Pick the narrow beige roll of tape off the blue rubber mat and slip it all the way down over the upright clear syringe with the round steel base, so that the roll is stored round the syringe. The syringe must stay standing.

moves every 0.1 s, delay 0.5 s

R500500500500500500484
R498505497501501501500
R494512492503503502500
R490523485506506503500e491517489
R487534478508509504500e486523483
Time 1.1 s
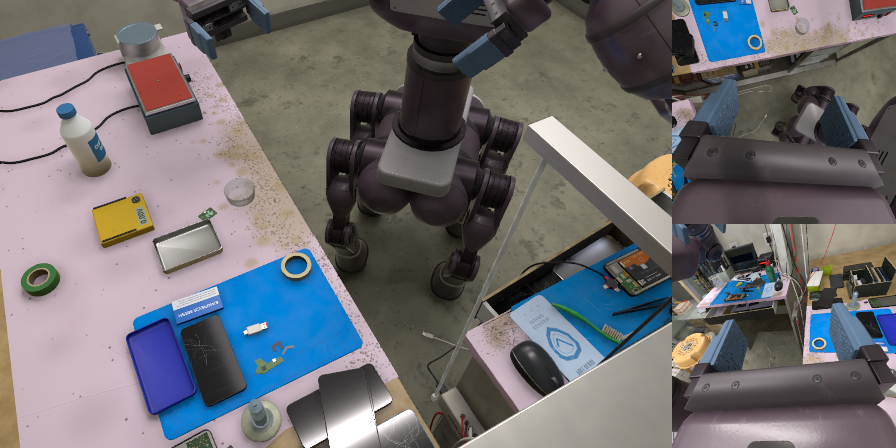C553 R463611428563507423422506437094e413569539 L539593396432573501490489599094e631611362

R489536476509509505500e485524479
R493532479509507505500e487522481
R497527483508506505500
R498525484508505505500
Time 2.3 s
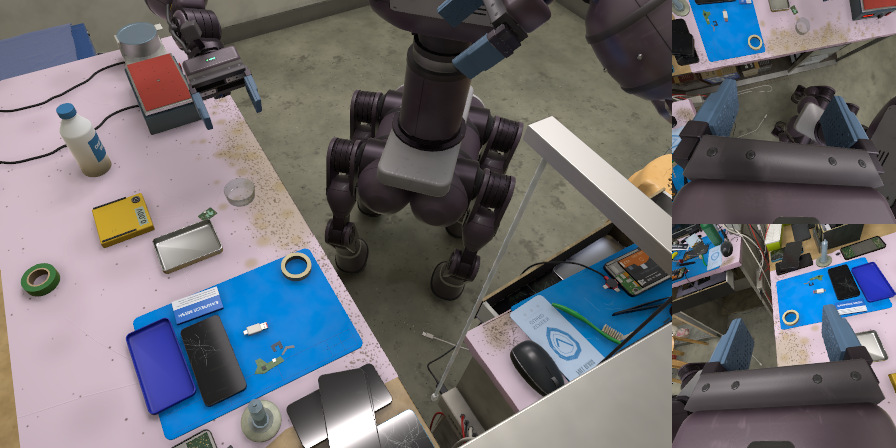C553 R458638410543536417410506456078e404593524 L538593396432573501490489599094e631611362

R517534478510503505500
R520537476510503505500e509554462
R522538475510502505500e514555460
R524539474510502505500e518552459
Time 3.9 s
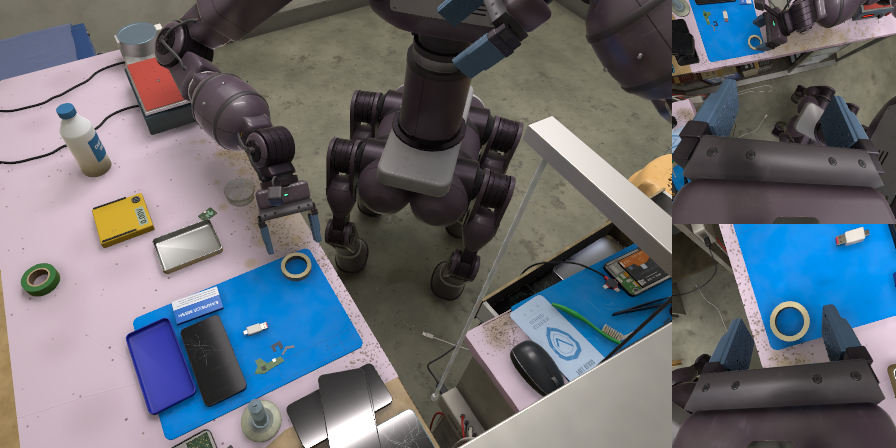C553 R482686378523571433405500468078e418651478 L539593396432573501490489599094e631611362

R501522488
R501520493
R501514497
R500508499501500499500
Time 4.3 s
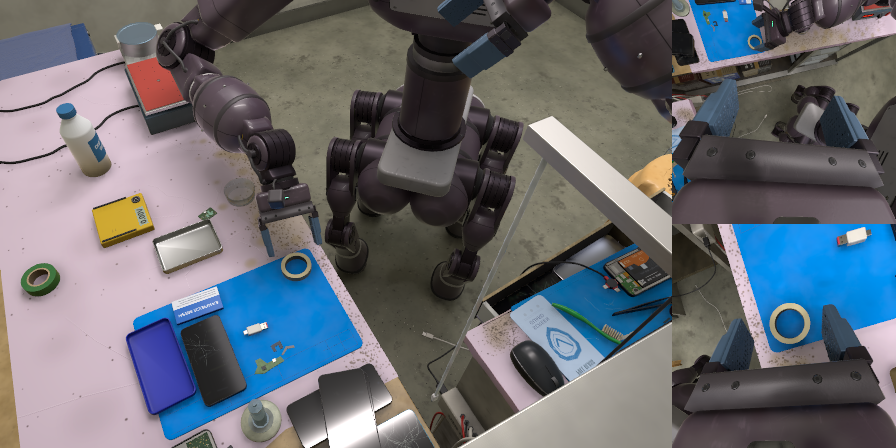C553 R482687377523571433405500468078e419651477 L539593396432573501490489599094e631611362

R500503500
R499500500500500500500
R500500501500500500460
R500499500500500500460
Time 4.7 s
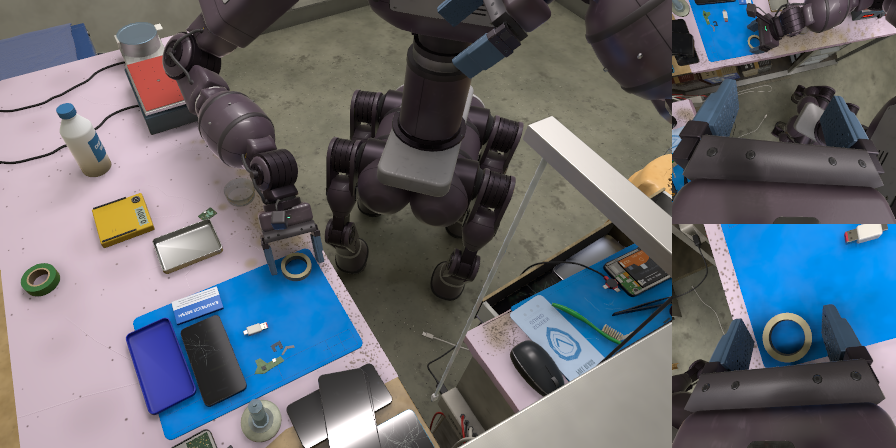C553 R483695373523571433405500468078e422655474 L539593396432573501490489599094e631611362

R500500500500500500460
R500500500500500500460
R500500500500500500460
R500500500500500500490
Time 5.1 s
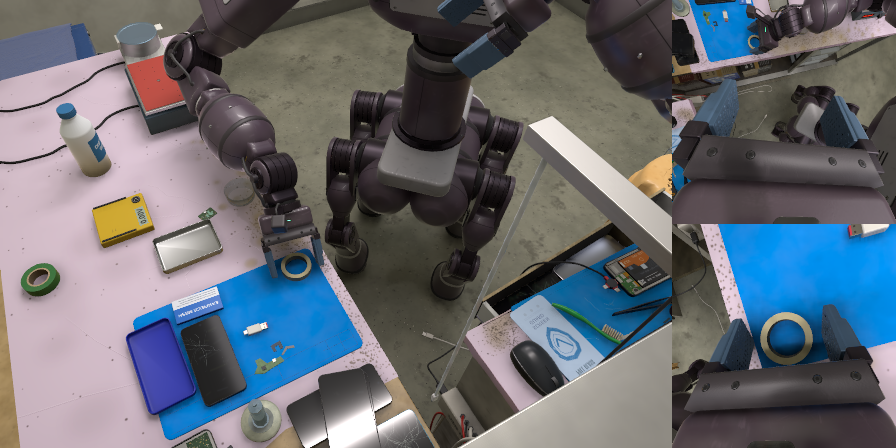C553 R483697373523571433405501468078e422655474 L539593396432573501490489599094e631611362

R500500500500500500490
R500500500500500500490
hold
hold
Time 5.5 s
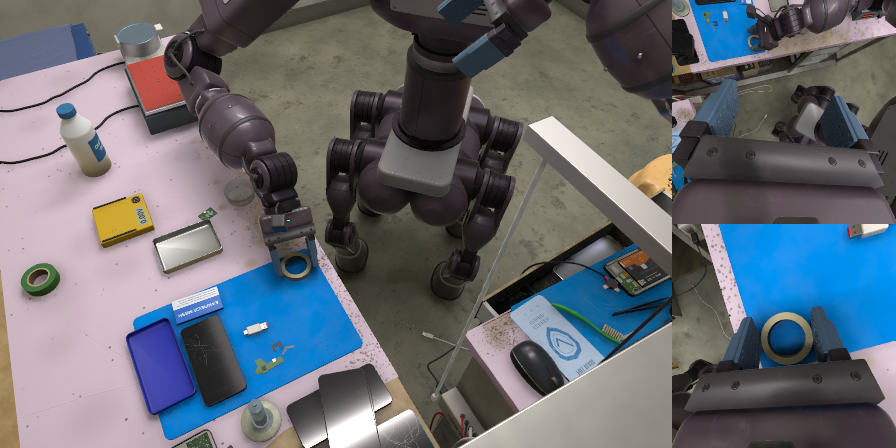C553 R483697373523571433405501468057e422655474 L539593396432573501490489599094e631611362

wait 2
R500491498e500500499
R500481495
R498469487500502500500
R496463477500504500500
R495464466500506500500
R494470458500506500500e507495463
R492476452500507500500e511497460
R491481449500507500500e513496459
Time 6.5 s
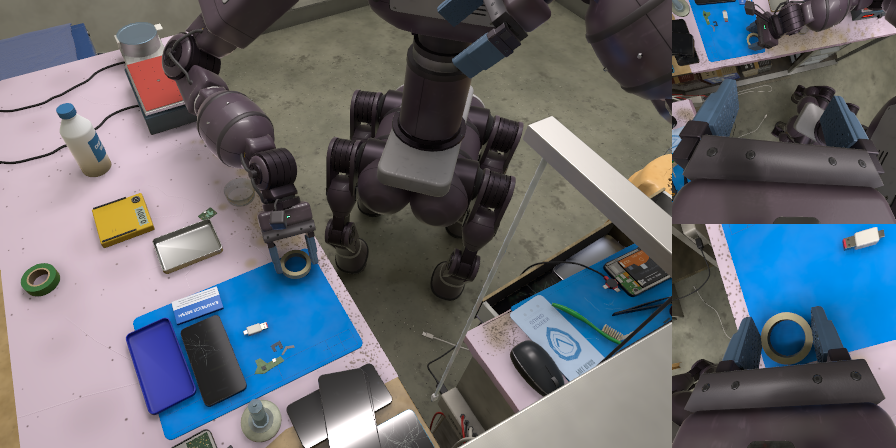C553 R483692371523571433405501468057e422654473 L539593396432573501490489599094e631611362

R492486448500507501500e516495458
R492490448500506501500e518494459
R492493448499507500500e520494460
R491495447499507500500e522492460
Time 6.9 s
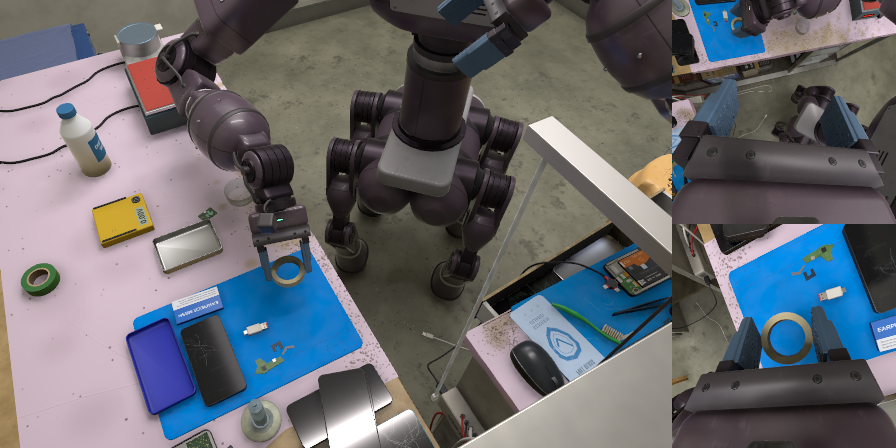C553 R481678357518571432403501475057e422651461 L539593396432573501490489599094e631611362

R491497447500507501500e525491460
R491498448500507501500
R492501453499506500500
R493502460499505500500
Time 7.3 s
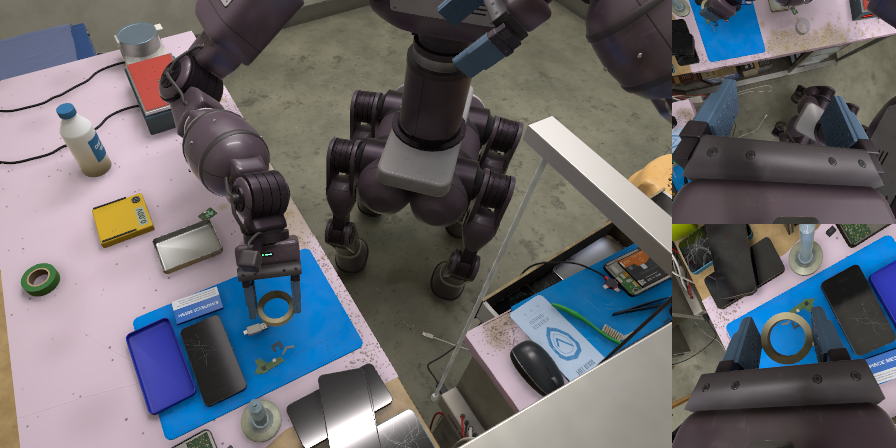C553 R478672335511571431401500485057e429649444 L539593396432573501490489599094e631611362

R495502471
R497501481
R498501491
hold
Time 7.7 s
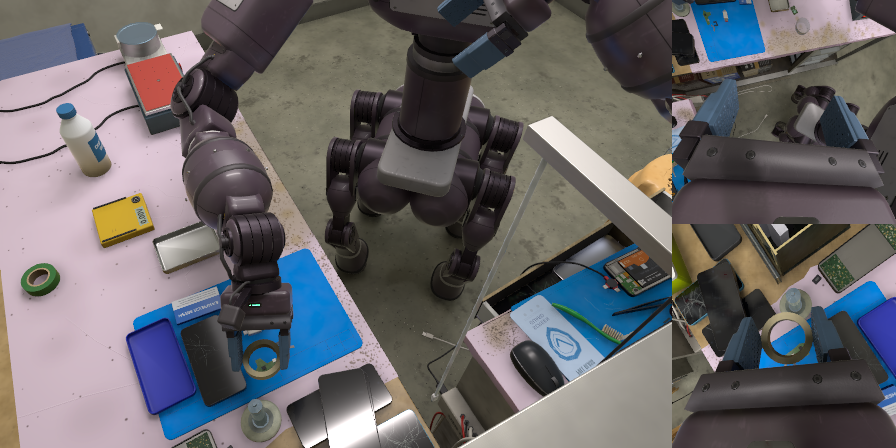C553 R475671313504571430400500495057e439645428 L539593396432573501490489599094e631611362

hold
R500500500
R500502500
R499508500
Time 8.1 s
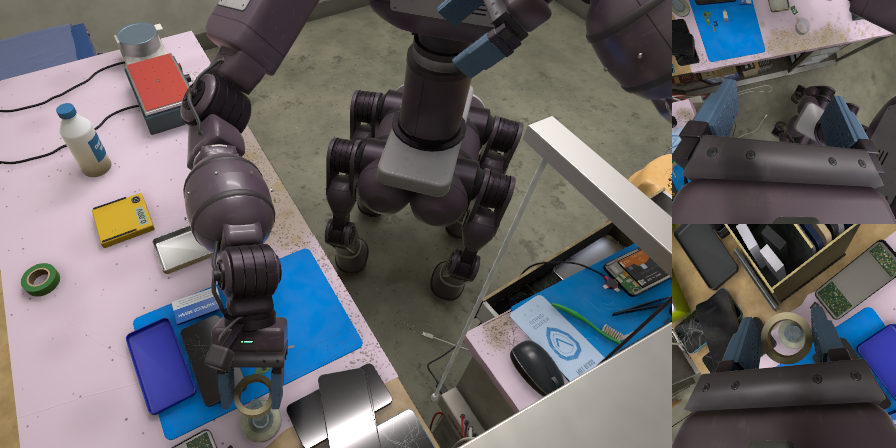C553 R474672302502571429400500498057e447640418 L539593396432573501490489599094e631611362

R499515500
R499523499
R499527499
R499530500
R499529501
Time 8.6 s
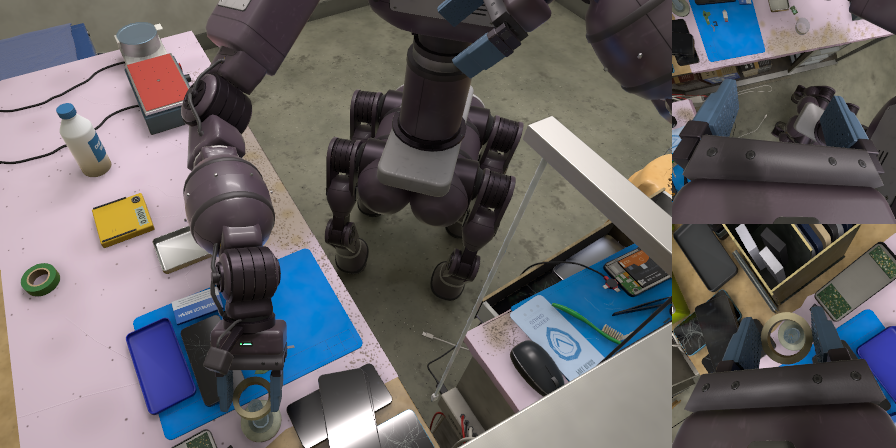C553 R474672302502571429400500498057e448640418 L539593396432573501490489599094e631611362

R500528501
R500526500
R500520500
R500513501
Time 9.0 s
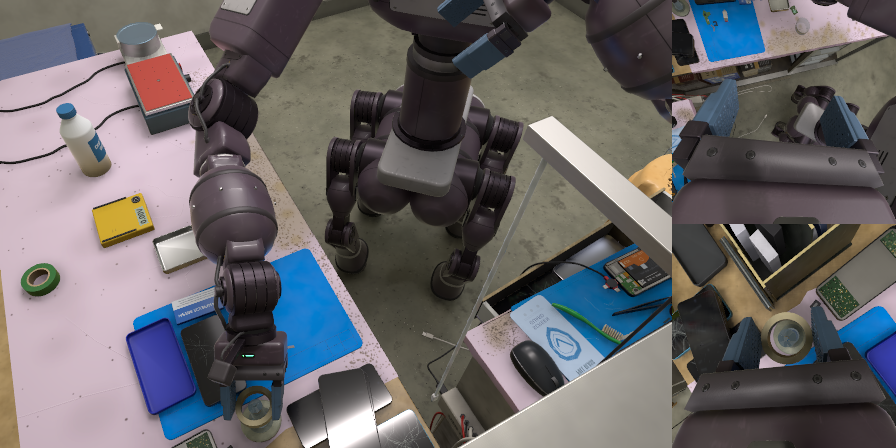C553 R473682301502571429400500498057e450642418 L539593396432573501490489599094e631611362

R499506501
hold
hold
R501502500500500501510
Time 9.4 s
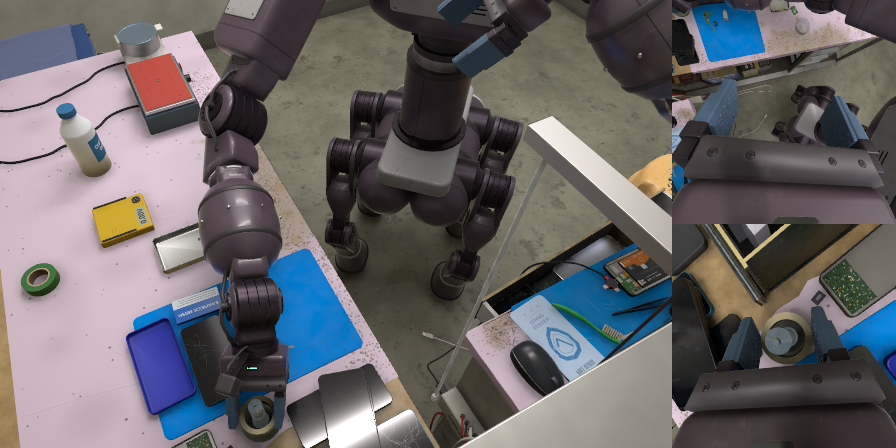C553 R473693301502571429400500498057e454645418 L539593396432573501490489599094e631611362

hold
hold
R500500499
R500497500
R500493504
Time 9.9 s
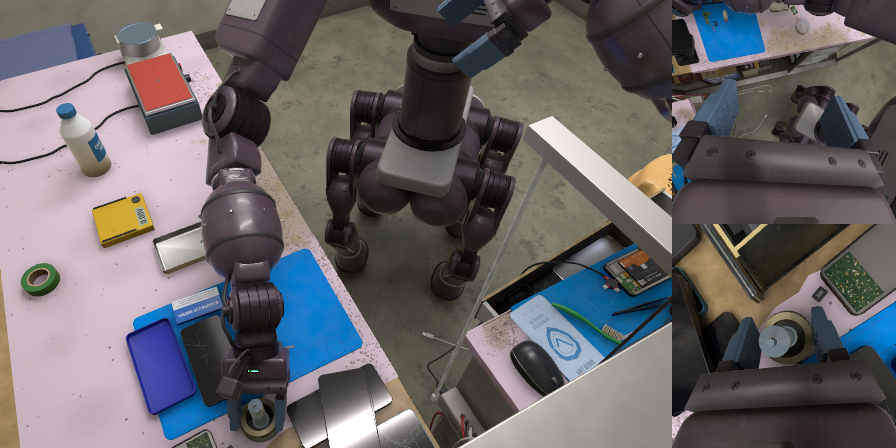C553 R473695302502571429400500498057e455646418 L539593396432573501490489599094e631611362

R500488509
R499478516e482505516
R500469521500500500527e477504520
R500462526e473501521
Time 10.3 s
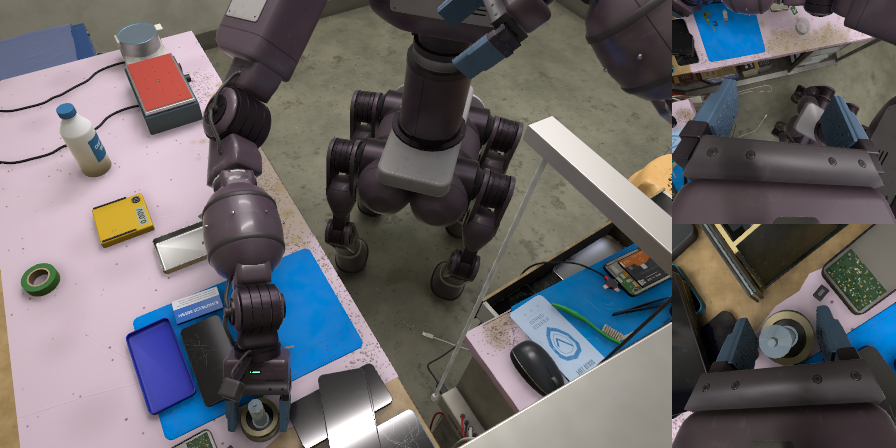C553 R473696301501571429400499498067e456646418 L538593396432573501490489599094e631611362

R500457527e471497520
R499455528e473494518
R500456526e477492515
R500466520
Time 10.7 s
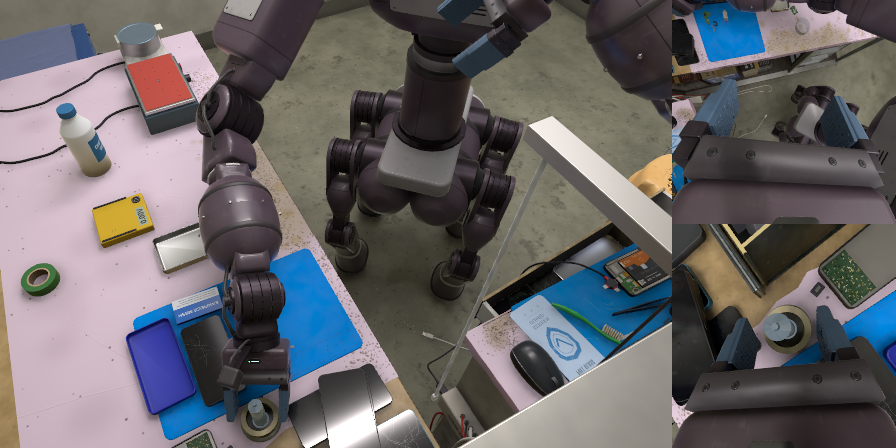C553 R473691305501571429400499498067e451647421 L538593396432573501490489599094e631611362

R500477513501500499500
R500490506
hold
hold
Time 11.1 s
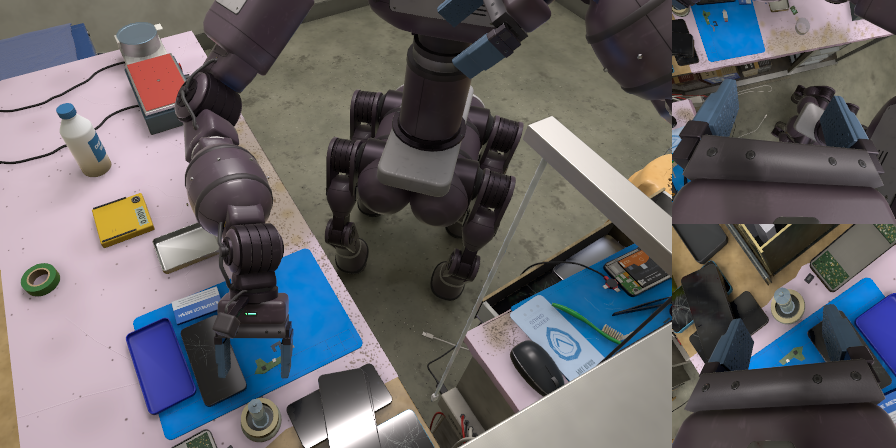C553 R473674316501570429400499498087e439646429 L539593396432573501490489599094e631611362

hold
R500500500
hold
hold
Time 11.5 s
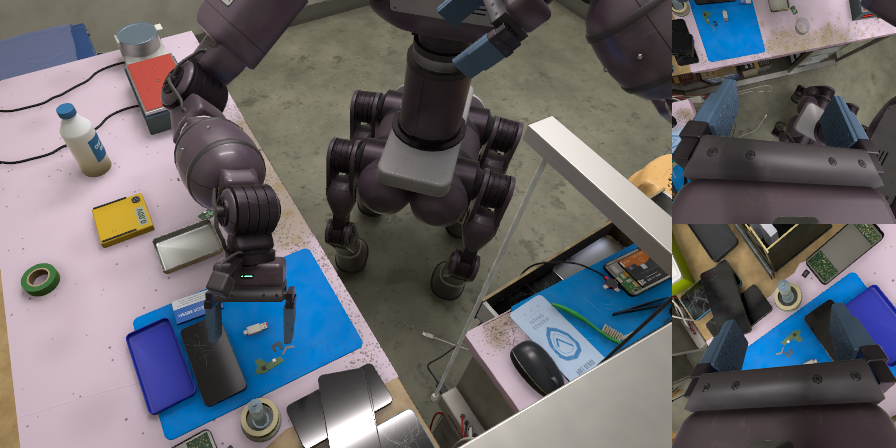C553 R472663323501571429400500498094e434644432 L538593396432573501490489599094e631611362

hold
hold
hold
hold
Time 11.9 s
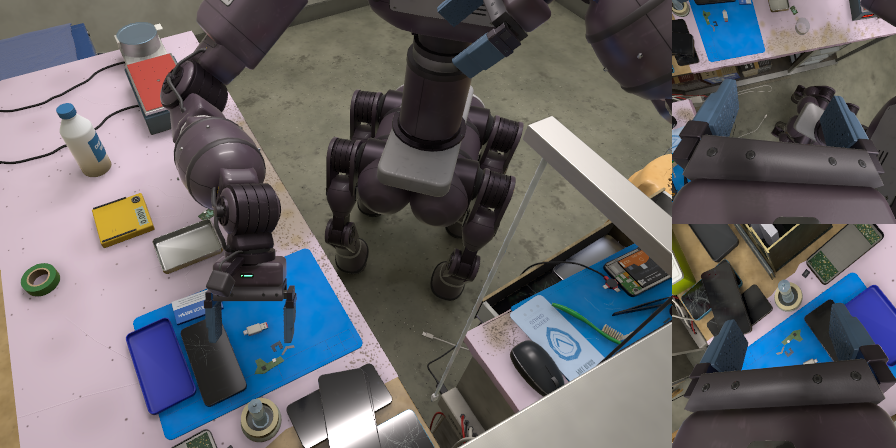C553 R472663323501571430400500498094e434644432 L538593396432573501490489599094e631611362

hold
hold
hold
hold
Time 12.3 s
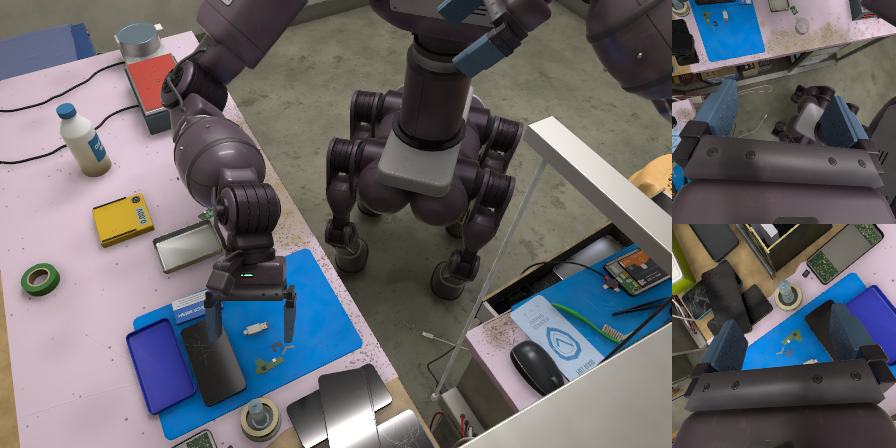C553 R472663323501571430400500498094e434644432 L539593396432573501490489599094e631611362

done
